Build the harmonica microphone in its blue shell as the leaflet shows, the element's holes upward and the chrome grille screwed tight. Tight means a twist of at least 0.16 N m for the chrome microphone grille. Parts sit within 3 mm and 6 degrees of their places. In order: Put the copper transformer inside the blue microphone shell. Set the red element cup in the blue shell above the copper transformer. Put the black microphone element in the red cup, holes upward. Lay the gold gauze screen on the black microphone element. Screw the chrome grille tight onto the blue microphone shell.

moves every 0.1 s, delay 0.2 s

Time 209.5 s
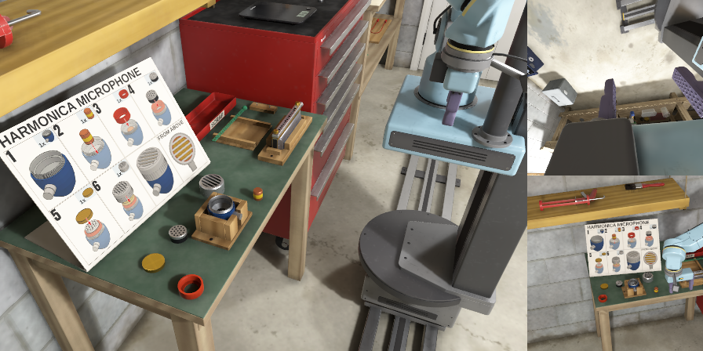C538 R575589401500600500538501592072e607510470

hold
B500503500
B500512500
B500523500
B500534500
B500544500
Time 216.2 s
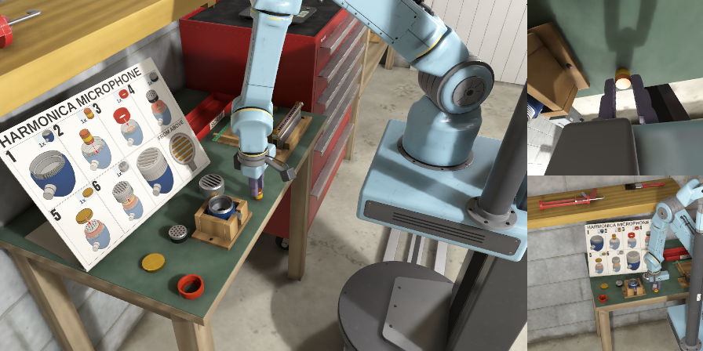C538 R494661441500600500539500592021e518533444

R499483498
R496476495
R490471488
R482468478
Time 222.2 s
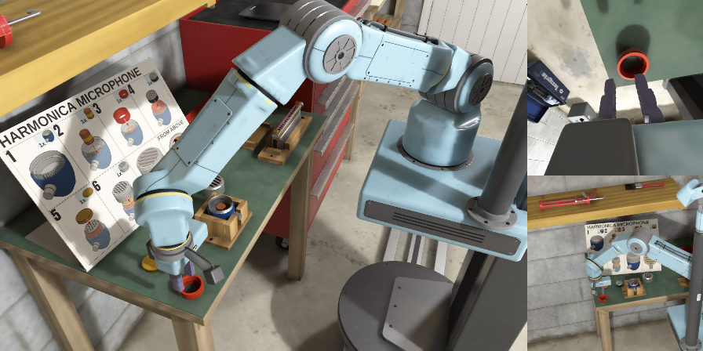C538 R463657370500600500539500592030e520556402

R500510500
R500509500
R500509501
R500508502
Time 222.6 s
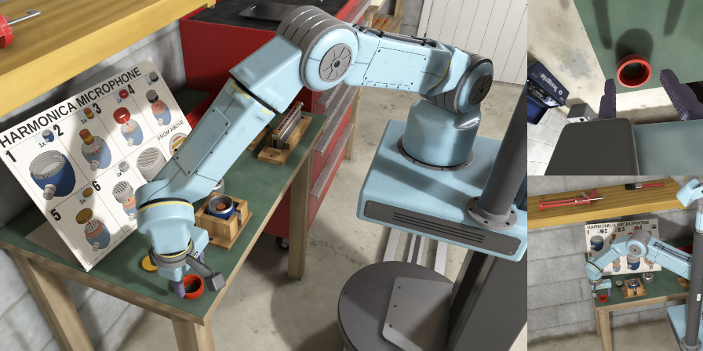C538 R463661371500600500539500592057e519559401

R500505501
R501502500
hold
R500500500
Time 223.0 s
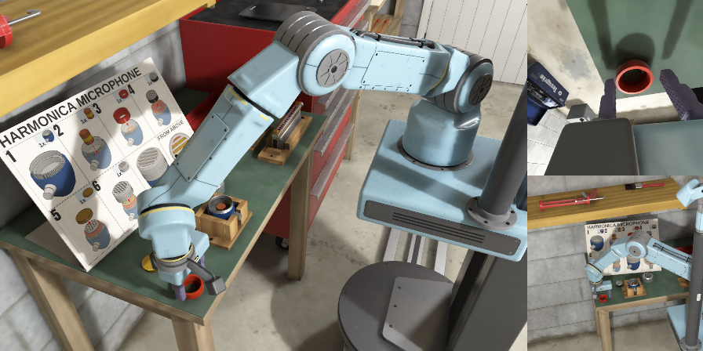C538 R463664371500600500539500592057e518561401

R500499500500500500487
hold
R500500500
R500500500500500500495
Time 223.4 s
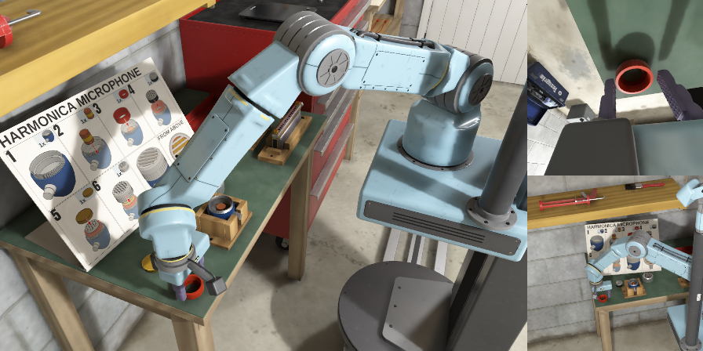C538 R463664371500600500539500592053e519561401

R500499500
R500494500
R500488502
R502482509
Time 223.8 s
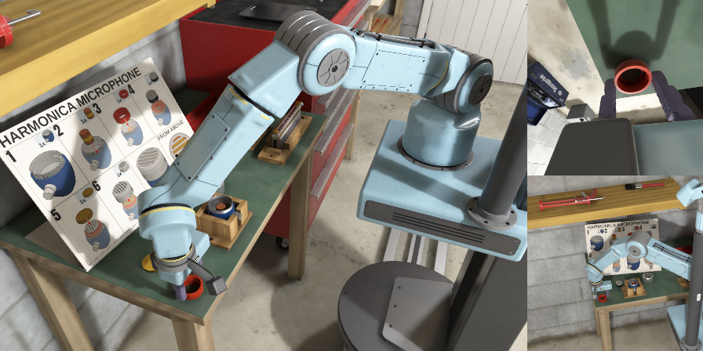C538 R463663371500600500539500592046e519561401

R505479517
R508476529
R511475539
R513475545
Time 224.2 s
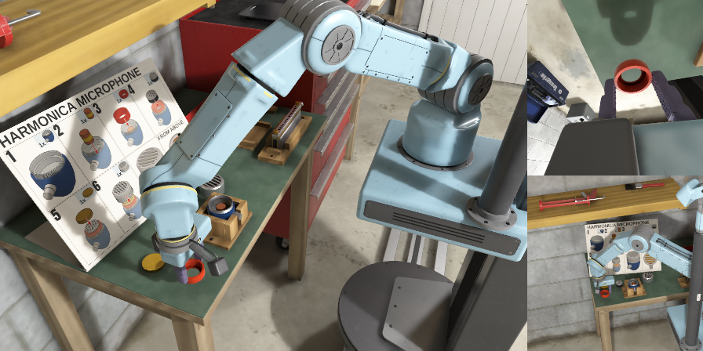C538 R465655376500600500539500592046e520554404

R513477546
R513481546
R513485546
R512491541
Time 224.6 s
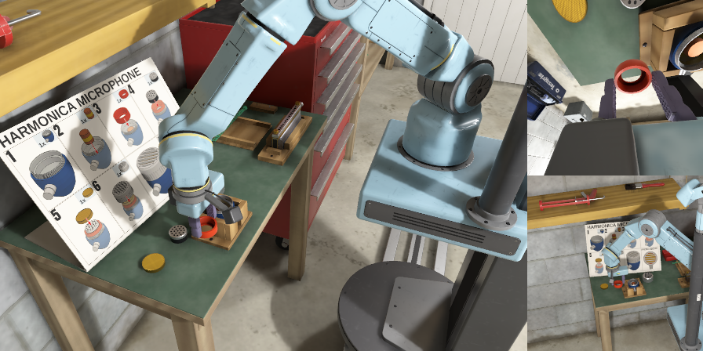C538 R470645396500600500539501592046e524538415

R509498532
R506505520
R503508511
R501506504
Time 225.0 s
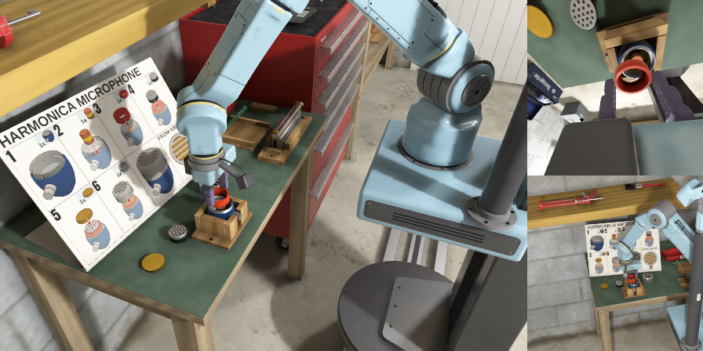C538 R474642412500600500539500592046e526530426

hold
hold
R500503500
R500506500
R500507499
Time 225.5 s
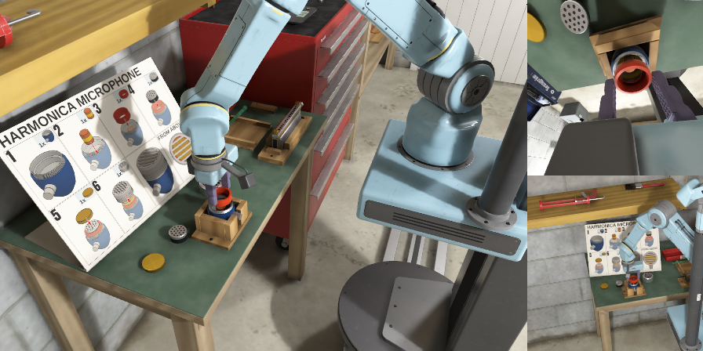C538 R474644414500600500539500592046e525530427

R500507499
R500507500
R500506500
hold
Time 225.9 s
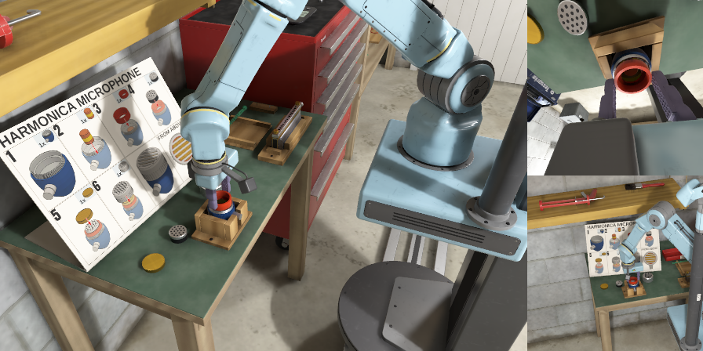C538 R474647414500600500539500592046e523532427

R500501500
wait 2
R500501500500500500510
R500501500500500500507
hold
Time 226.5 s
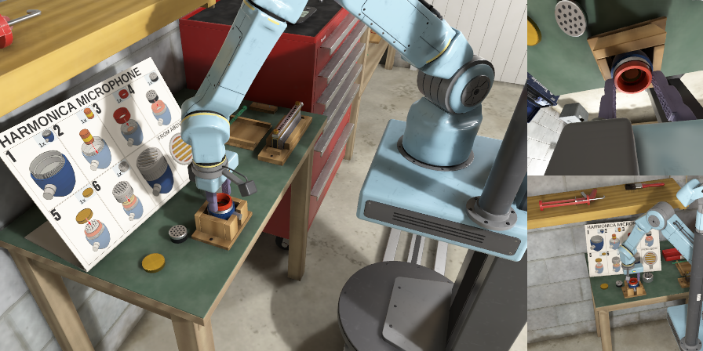C538 R474648414500600500539500592046e523533427

hold
R500497500
R499492499
R495489497
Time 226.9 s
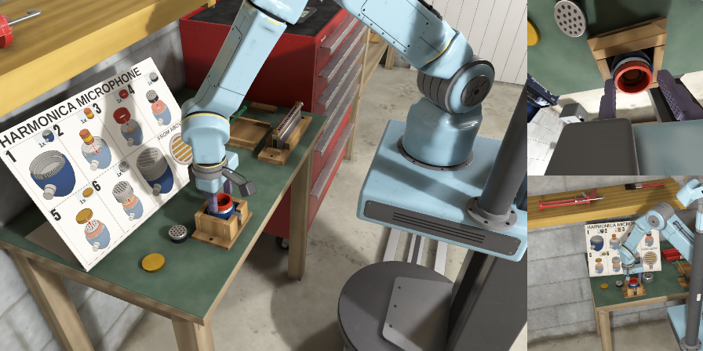C538 R474649414500600500539500592053e523533426

R488490495
R478493492
R468498490
R463506488
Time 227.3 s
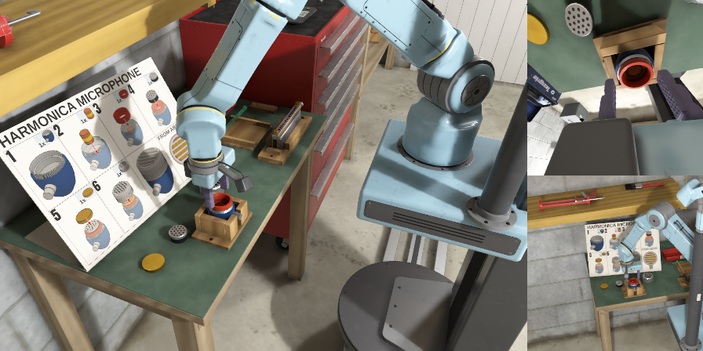C538 R473645413500600500539500592053e524532426

R464514488
R471520491
R481522494
R490520497
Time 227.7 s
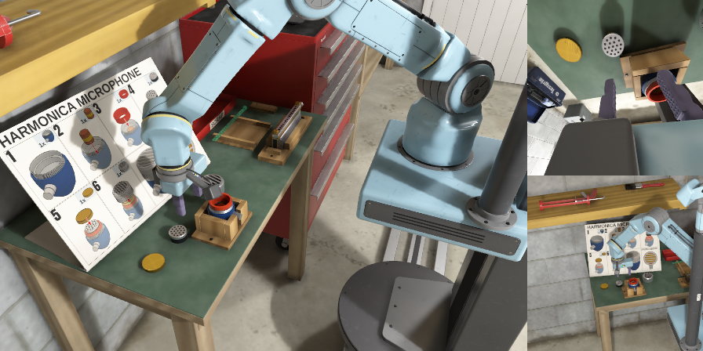C538 R457647407500600500539500592053e517542424

R496515499
R498509500
hold
hold
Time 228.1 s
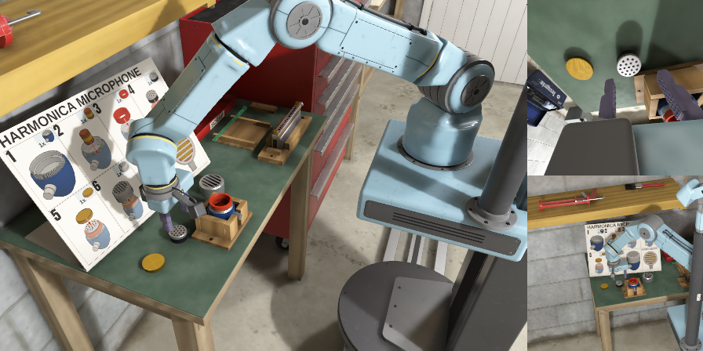C538 R452655406500600500539500592053e512552422

R501500500
hold
R500503500
R500507500
R500511501
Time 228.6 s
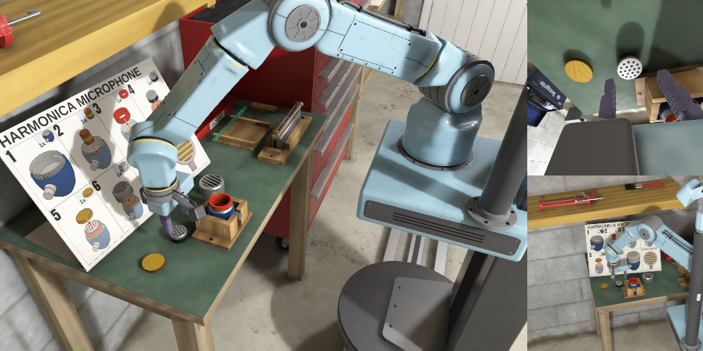C538 R452656406500600500539500592053e511552422

R500512501
R500511501
R500509501
R500505502
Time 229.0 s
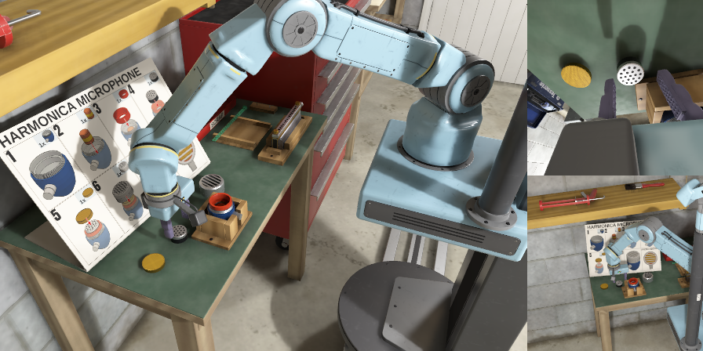C538 R452660406500600500539500592053e510555422

R501503501
hold
R500500500
hold
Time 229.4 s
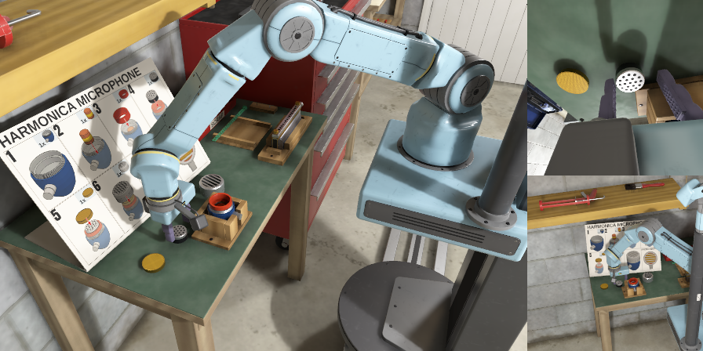C538 R452663407500600500539500592053e509556422

hold
R500500500500500500482
hold
hold
hold
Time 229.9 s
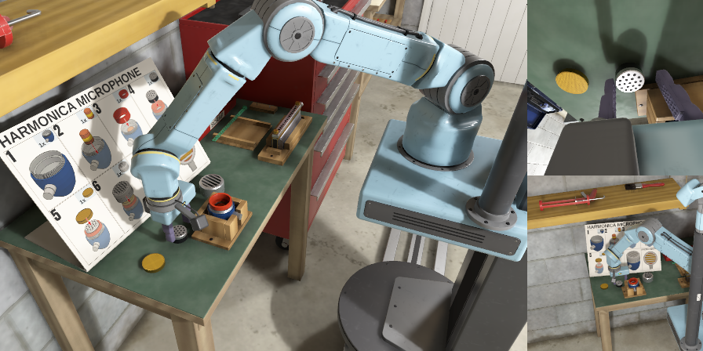C538 R452663407500600500539500592048e509556422

R500499500500500500496
R500494500
R500486500
R501477500
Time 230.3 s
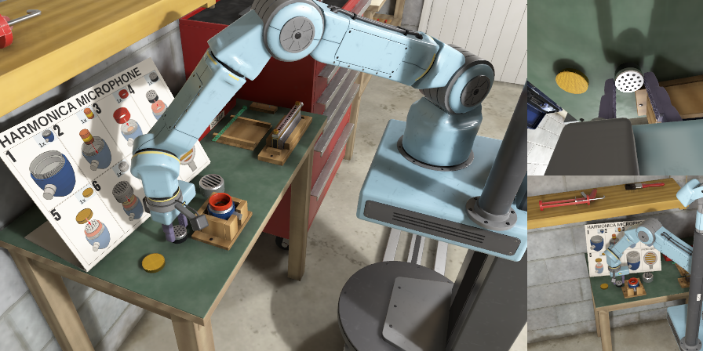C538 R452663407500600500539500592037e509556422

R503468501
R509459503
R517455506
R529462510
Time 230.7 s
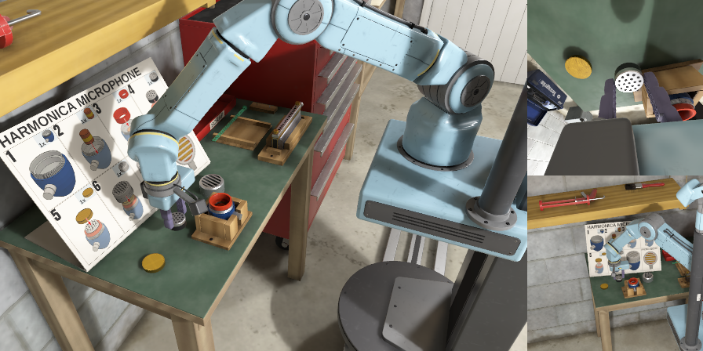C538 R453651407500600500539500592037e513550423

R538477513
R539493513
R534504511
R522509508
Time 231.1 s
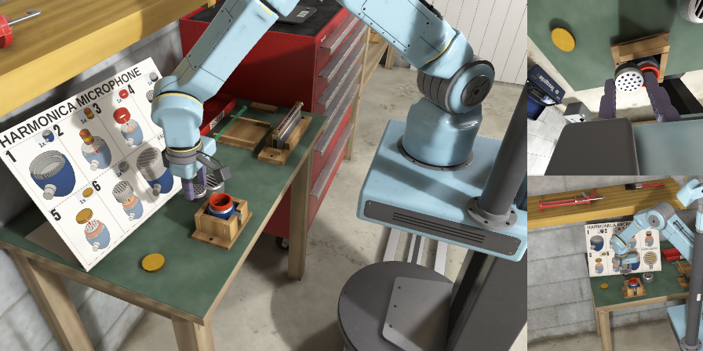C538 R464638411500600500539500592037e523533427

R513509505
R506506502
hold
hold
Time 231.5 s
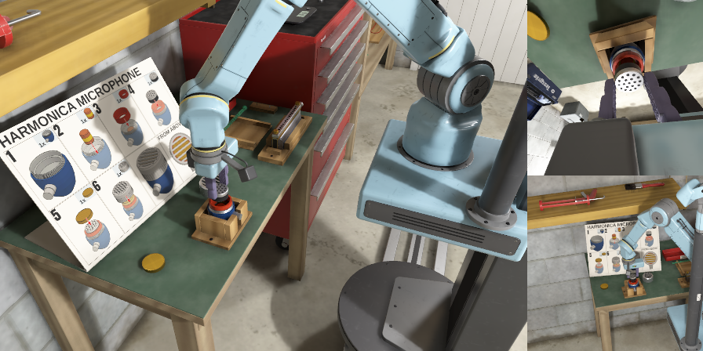C538 R475641415500600500539500592037e526528428

hold
R499502500
R499505500
R499507500
R499507500
